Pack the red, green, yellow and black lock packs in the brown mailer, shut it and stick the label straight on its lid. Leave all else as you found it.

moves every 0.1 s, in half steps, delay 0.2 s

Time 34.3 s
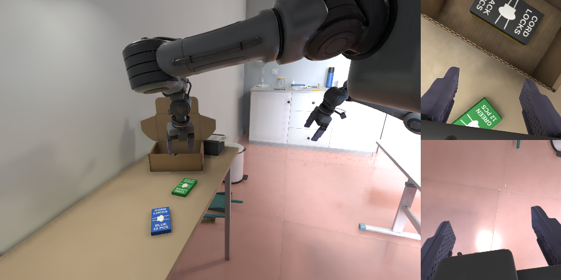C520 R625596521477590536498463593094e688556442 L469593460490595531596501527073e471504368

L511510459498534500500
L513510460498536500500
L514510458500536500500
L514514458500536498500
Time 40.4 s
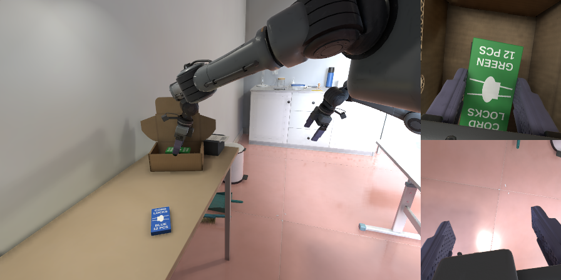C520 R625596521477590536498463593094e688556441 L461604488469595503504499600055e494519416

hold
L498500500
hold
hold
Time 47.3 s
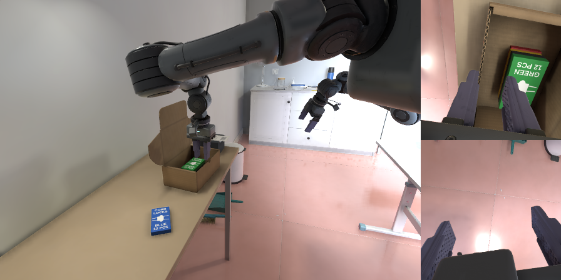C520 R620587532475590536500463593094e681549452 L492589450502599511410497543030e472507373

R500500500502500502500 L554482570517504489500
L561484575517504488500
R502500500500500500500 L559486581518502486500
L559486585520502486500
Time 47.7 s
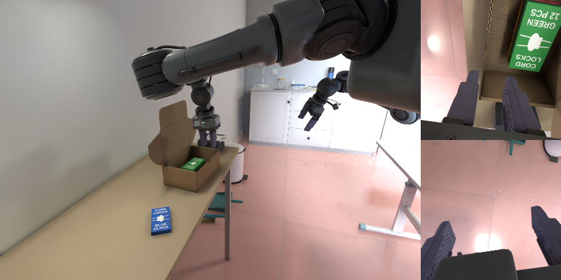C520 R620587532474590536501463593094e681549451 L502585465511597522411500545030e474511380

R500500500 L555484584520504486500
L548486570517504488500
L537490554514502491500
L520496529
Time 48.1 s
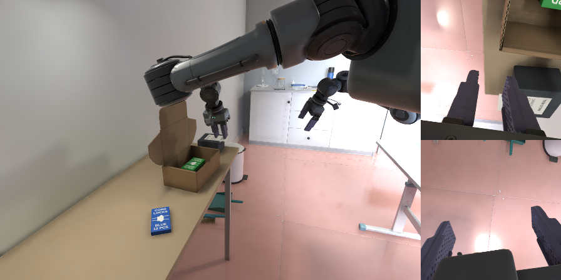C520 R620587532475590536501463593094e681549451 L514582483522591535412503547030e478516388

hold
hold
hold
hold
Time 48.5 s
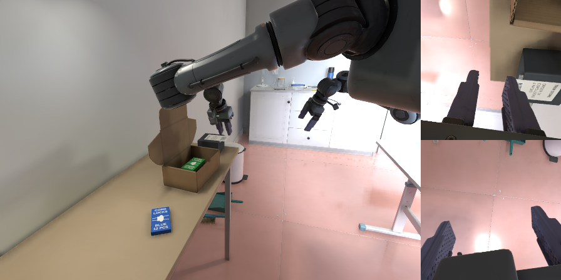C520 R620587532475590536501463593094e681549451 L517581486523590538412503547030e479517390

hold
B500499506
B501497515
B502495526
B503493536
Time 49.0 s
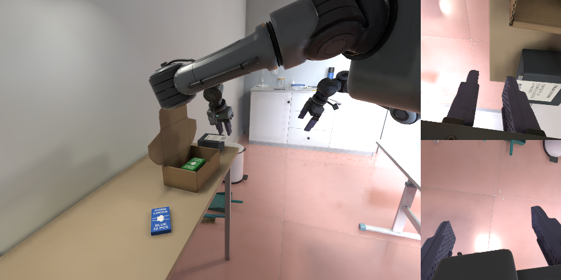C520 R618587533474590536499463593094e680549453 L516581485523590538411503546030e479517388

B503491545
B504490553
B504488561
B505487567
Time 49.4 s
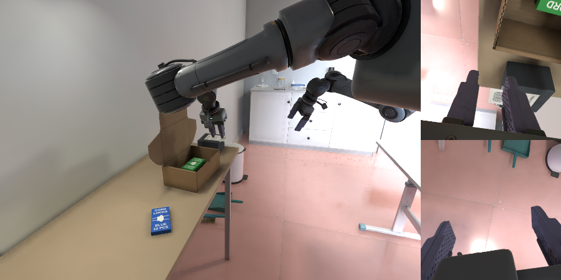C520 R602587534470590532488463592094e671549463 L505581474518590540406503535030e481517371

B506486572
B506486575
B506486577
B506485577
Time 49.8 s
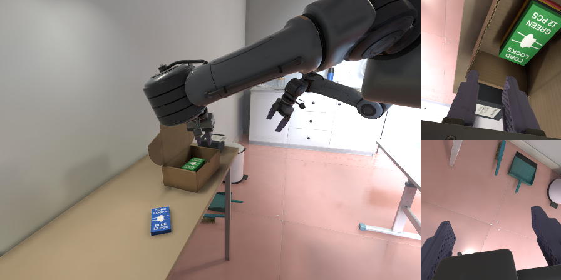C520 R572587531464590525469463588094e655549477 L491581452509590543401503515030e489517346

B506485576
B506486574
B505487571
B505488565
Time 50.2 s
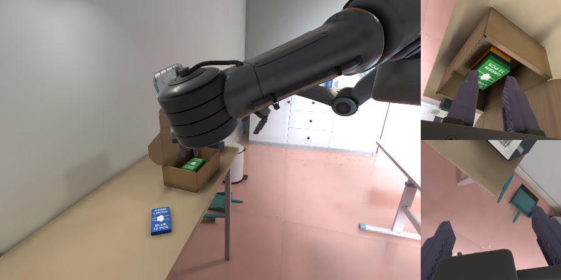C520 R541587520459590516449463578094e634549487 L480581425499590544400503491030e503517321

B504489559
B504490551
B503491543
B502493533
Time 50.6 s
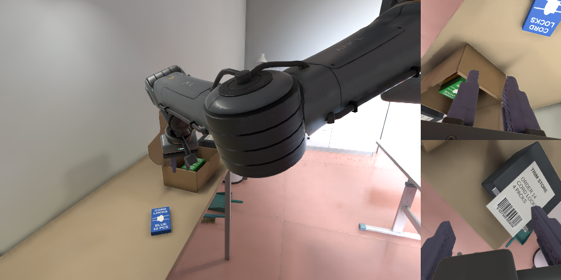C520 R518587506457590508435463566094e616549492 L477581400490590543404503472030e519517304

B502496523
B501498512
hold
hold
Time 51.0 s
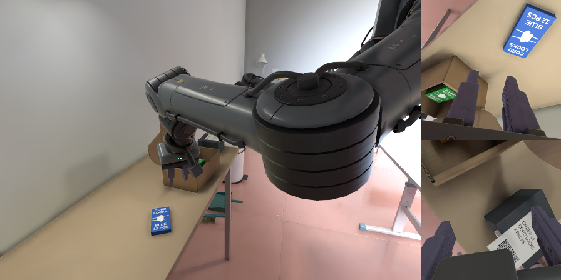C520 R508587498456590504429463560094e609549492 L477581389486590542407503463030e526517298

hold
hold
hold
R484496509495506503500 L487494522499500504500
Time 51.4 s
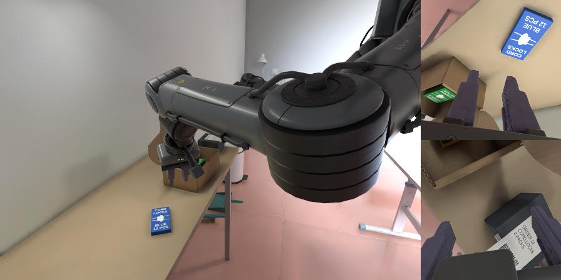C520 R508587498456590504429463560094e609549492 L477581389486590542407503463030e526517298

R467488519488512506500 L471486545500498508500
R455474527482518508500 L458478566504498509500
R451466528476520507500 L450474577506500512500
R452462522473518508500 L445472580510500510500
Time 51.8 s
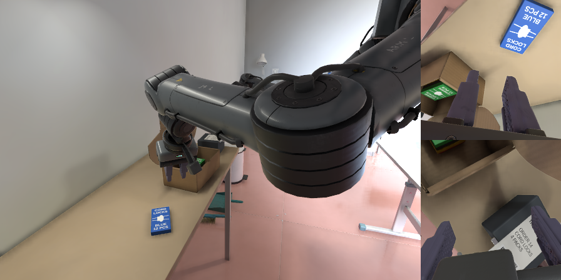C520 R503585500454589501434465567094e606546493 L473579395482589542407500462030e522519305

R455460518473516508466 L445470580514502509530
R460460513473516510500 L445468580519504508500
R461460508473514512500 L443466579523506507500
R464464504472512514500 L445468572529506509500
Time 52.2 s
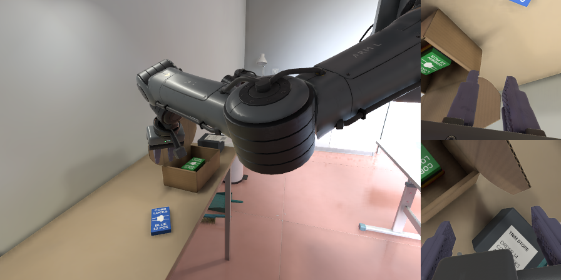C520 R493577505448585490446477581094e598539494 L461573413477583550407496463030e518520319

R467468501472510514500 L451470563531508507500
R469470499472508516500 L463478547528508504500
R469472499474508517500 L472480533521504505500
R476476499478506515500 L486490515512502503500
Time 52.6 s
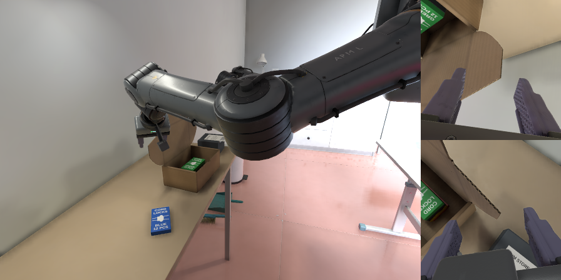C520 R485569506438575478455490589063e594535494 L449566428477570568405499468060e516521328

R482482498483504512500 L497498503
R492490500490502506500 L500500500
R498496502
hold
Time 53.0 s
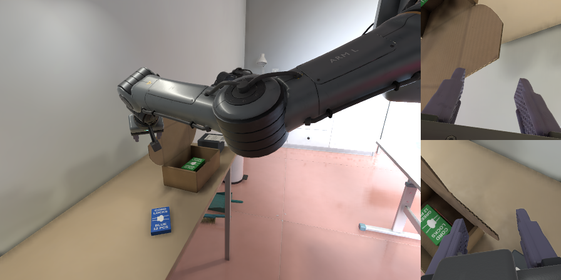C520 R480564506430564469460499592060e593534493 L447564431477564573405500470060e516521329

R500502500
R498504498
R495518487
R489536475 L502504502
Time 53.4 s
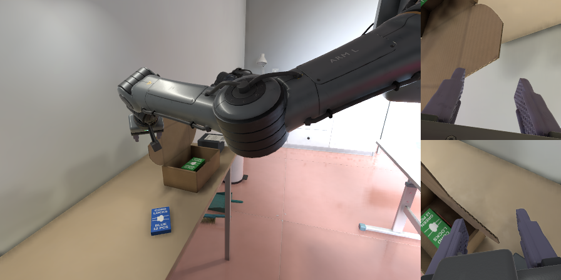C520 R480564506430564469460500592060e593534493 L447564431477564573405500470060e516521329

R489542469 L507520514
R491538467500500500460 L513538525500500500460
R498526475500500502460 L516544530500500500460
R503514478501500504460 L518538529502500502460
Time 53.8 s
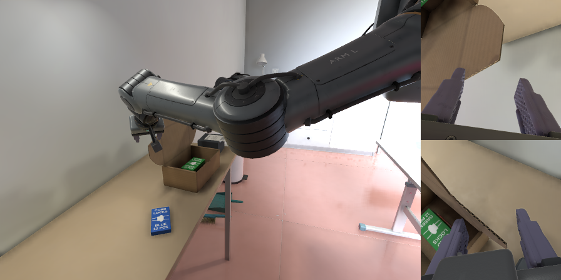C520 R478572500430564469459500591060e594538490 L448567434477564573405500470060e517523331

R507506477501500504460 L520524519501498504500
R510506474502500502469 L524512510501498504500
R510506474502504500500 L525504506501500504465
R509506477502510498500 L527506508502498502500e506508485
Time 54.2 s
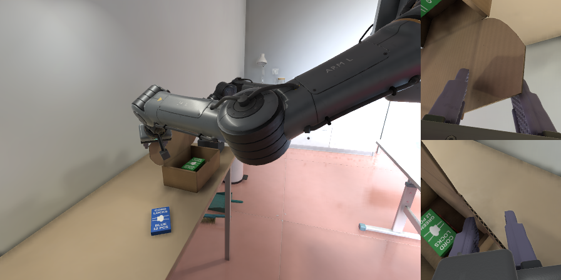C520 R479574496428563470460498591022e597543487 L452574439475563573405498469038e519527331

R508506481503518495500 L521506505498488502500
R507506485504526491500e516532465 L518506502492480498497
R507502489503532488500 L515504506491474496500
R504502491503534486500 L512504503489468493500
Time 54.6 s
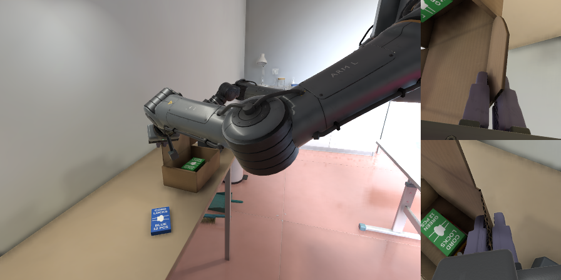C520 R480575492427565479469496595010e601550481 L457574440470564571407496464009e520529329

R504502493503534486500 L512504503487464493500
R504500493501534488500 L512504503487464493500
R506500491500534490500 L512504503490464491500
R506500491498534489500 L512504503490464490505
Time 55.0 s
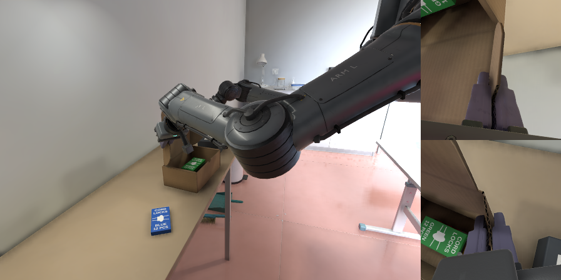C520 R482576491431573498493496600010e603554476 L459575440457571556419496442008e521531333

R506502491496534491500 L512504503492464490500
R504502491495534493500 L512504503496464491500
R507504489495534493500 L514506503498462491500
R506504491495534495500 L512504503498464491500
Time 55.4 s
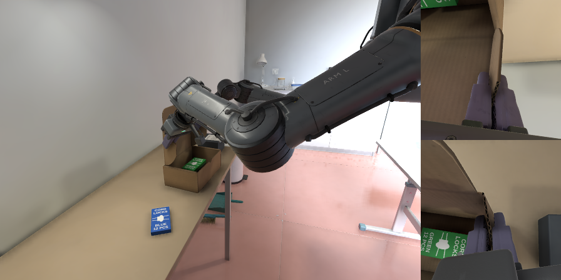C520 R483576489438578513519498598010e603554475 L461576440449577539437497422008e522533341

R504500493497530495500 L510504502500468492497
R503500495497522497500 L508502502499474494500
R503500497498512500500 L506502501499486496500
hold
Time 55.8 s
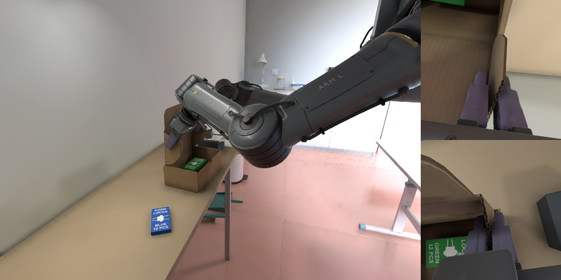C520 R484577487446581524541500591010e602553476 L463577441446580525459500409013e525536350

R500500498
hold
hold
hold
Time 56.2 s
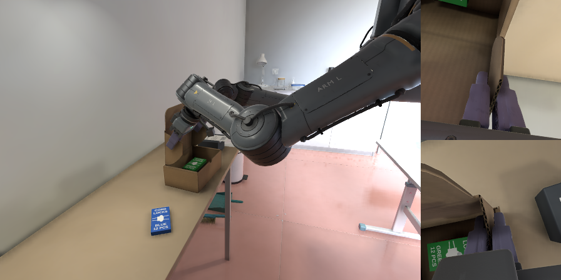C520 R484577487447581526544501590010e602553476 L464577441446581523462501407011e525536351

R498500500500500500490 L500500500500500500489
hold
hold
hold
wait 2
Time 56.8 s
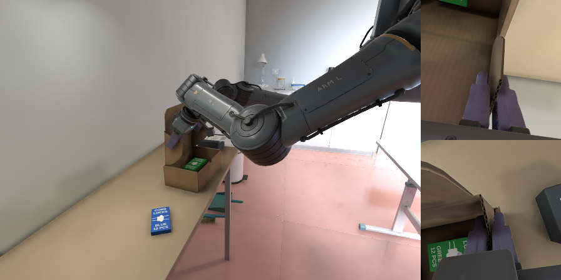C520 R484577487447581525544501590010e602553476 L464577441446581523462501408011e525536351

hold
hold
R507502497501506506500 L504502499505496507500
R516506493502514517500 L515508495511490515500
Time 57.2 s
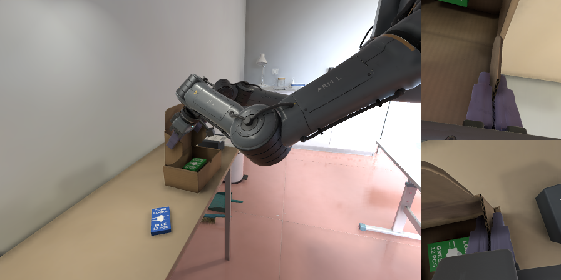C520 R484577487447581525544501590007e601553476 L464577441446581523462500408007e525536351

R523514489506514526500 L523514491515488524500
R523518489510508529500 L525518489516494528500
R523518491514502530500 L523520489516500530500
R521520490514498530500 L521522490513504532500
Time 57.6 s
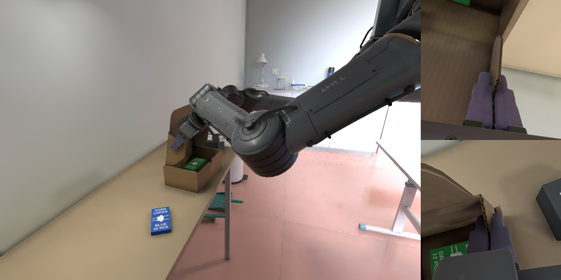C520 R488579485436568534550504586007e611554485 L468579440432569526467504406007e524536339

R519522490514496528500 L521524490511504531500
R518524492517494526500 L521526488512506529500e476458507
R516524491517492524500 L519528488507508530500e486474527
R516526493517492524500 L517530489505506530500e491484549
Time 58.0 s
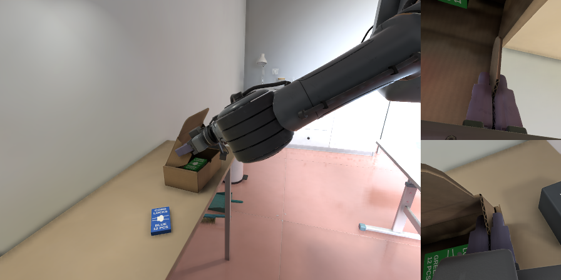C520 R492583483421546540547505588007e617550497 L472583438418546534463505407007e517524335

R514526493519494523500 L515532489505506530500e500498564
R512528494519496523500 L510532490505506532500e514522565
R510528494517496522500 L510532490505504530500e530548558
R510528494519496525500 L510534492505502530500e544568549
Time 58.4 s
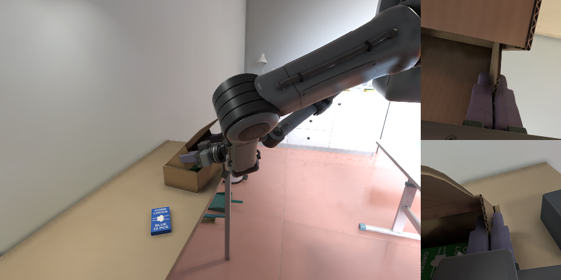C520 R495589482411522541542500591007e617552495 L474589436412522541458500409007e517524348

R505516497510496510500 L508522494500502516500e529546515
R498496500497498485500 L501502496492502490500e493498468
R493482503487500468500 L496486499484500472500
R491476504484500463500e505468550 L493480503481500467500
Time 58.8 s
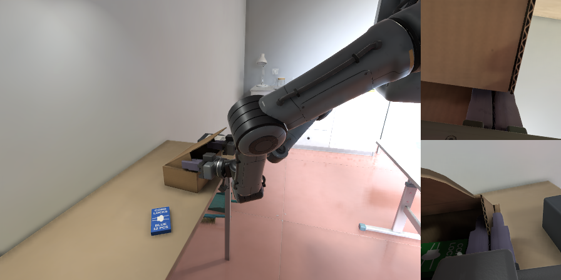C520 R496591482409512540540497592007e617554492 L475591435410512543457497410007e522531352

R491474504485500468500e501470541 L495478505483502467500
R488474506486500470500 L492478506485502468500
R491478504491500477517 L493480503487502476517
L496488501
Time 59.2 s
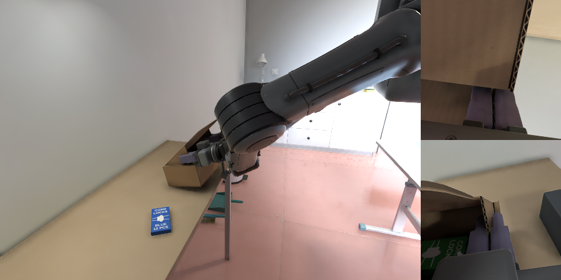C520 R494586483416540537539497592007e618548501 L473587436417539539456498410007e517525336

L500498500497502497500
R500500500500500500500
hold
hold
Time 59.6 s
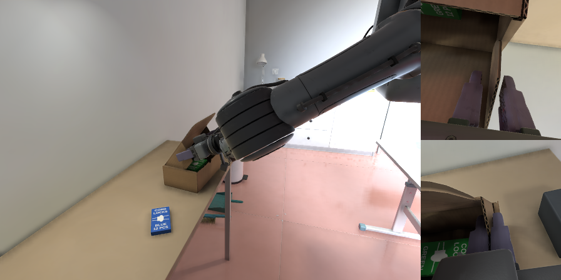C520 R494585483418544536539497592018e618547501 L473585436419544539455497411024e518525333

hold
hold
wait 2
R523484491503492497500 L519484488497508497500
R544466479506482493500 L540466478491516496500
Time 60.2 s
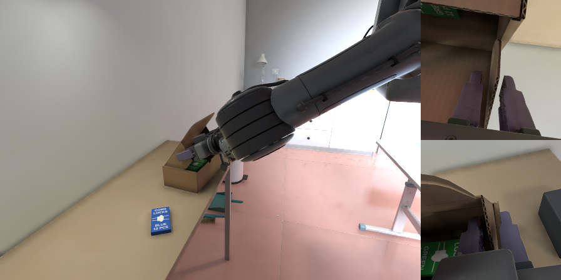C520 R494585483418544536539497592024e618547501 L473585436419544539455497411024e518525333

R557450474509476488500 L546450469485524494500
R562436473513472487500e549470548 L540442468482528496500e504466421
R553428473517472488500 L524440468480530498500e503462431
R541432472517470488500 L512448476480530499500e504466448
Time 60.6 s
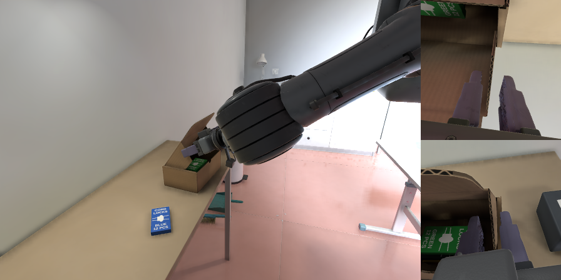C520 R504576478416548527525490596024e628543510 L481577431426550546443491418024e518520318

R530444468517470489500 L501464480478530499500e501468467
R522456466517470489512 L493478486478530499500e496468481
R512470466517470489500 L481494494478528499500
R502478464518470492500 L473506500477528501476
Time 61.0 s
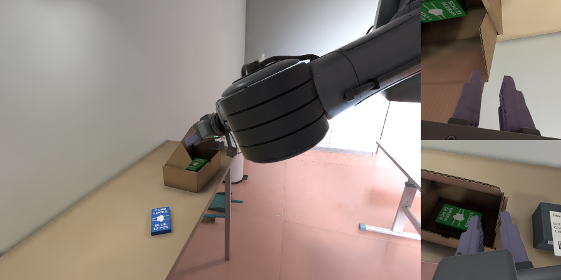C520 R512562471416552515502476597024e633540514 L483567426438558553426480436024e518512309

R494482464518470494500 L470514504477528503500
R490484465516468493500 L470518504477528503500
R487486466516468493500 L470520504479528503500
R484484470516468493500 L473520502481528504500
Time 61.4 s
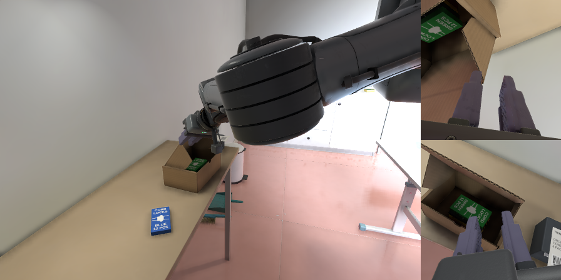C520 R512557463417556502478463590036e627539514 L477569426449567554415469458024e516509312

R480484469518468494500 L476520499481530504500
R478484470517468496500 L478520499481532504500
R476484472515468497500 L479526501483532504500
R471486473515468499500 L481530504485530505500e490488526
